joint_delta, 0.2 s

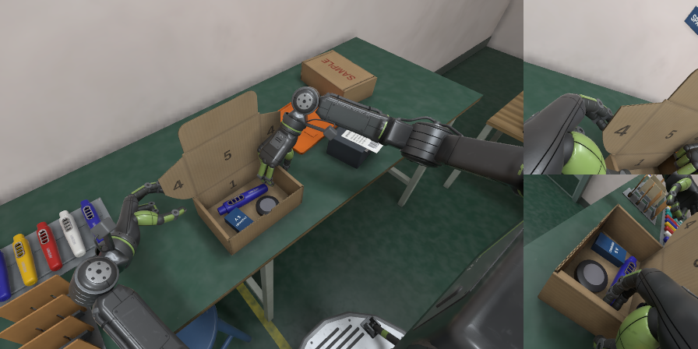R joints 56 17 -46 64 79 -82 -64, 545 -60 797, 2 1 -100, -6 100 1, 40, tips 15 19 124, 24 74 125, 6 75 125, -10 39 61, -22 39 60. L joints 27 22 8 82 79 -70 17, 572 221 903, 5 -93 -36, -100 -4 -3, 60, tips 15 -9 124, 24 -84 126, 6 -84 125, -10 -41 66, -22 -39 60. Torso joints 358. Base. Camera 135 282 1445, 52 -37 -77, -61 -79 -3

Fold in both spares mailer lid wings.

R498494498473503496491501t500499500i500499500m500499500r500501511l500500500 L504498497495498502499499t500500500i500500500m500500500l500500500
